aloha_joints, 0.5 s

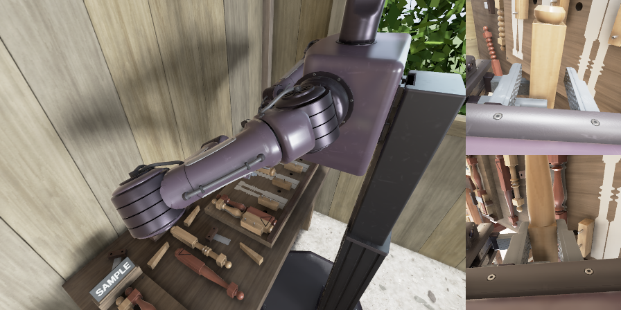R joints 79 54 -113 126 -27 -2 -32, 330 -6 995, -1 70 -71, 1 -71 -70, 29. L joints 67 58 -103 131 -30 -8 145, 297 2 995, 0 -71 -70, 0 70 -71, 50. Torso joints 849. Base. Camera -32 596 1546, 48 -65 -59, -83 -56 -6
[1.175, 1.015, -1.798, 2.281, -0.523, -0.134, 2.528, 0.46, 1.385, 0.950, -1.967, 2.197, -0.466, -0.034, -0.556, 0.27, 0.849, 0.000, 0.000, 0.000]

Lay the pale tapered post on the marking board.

[1.228, 1.140, -1.761, 2.356, -0.587, -0.059, 2.547, 0.46, 1.385, 0.951, -1.967, 2.197, -0.466, -0.033, -0.557, 0.00, 0.849, 0.000, 0.000, 0.000]
